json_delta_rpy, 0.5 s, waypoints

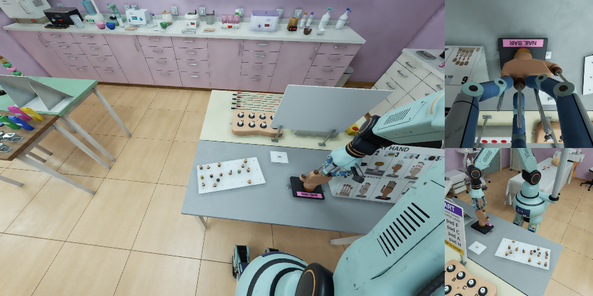R 376 -213 195, 0 0 -100, 52 86 0, 21, tips 0 -18 146, 17 9 146, -15 9 146. Base. Camera 45 216 763, 59 5 -81, 9 -100 0

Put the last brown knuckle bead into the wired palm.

{"arm": {"position": {"x": 0.0, "y": 0.0, "z": 13.1}, "grip": 0.17, "thumb": {"thumb_x": 0.0, "thumb_y": -1.8, "thumb_z": 0.1}, "index": {"index_x": 0.7, "index_y": 0.4, "index_z": 0.0}, "middle": {"middle_x": -2.0, "middle_y": 0.6, "middle_z": 0.1}}, "base": {"forward": 0.0, "left": 0.1, "turn_left": 0.0}}
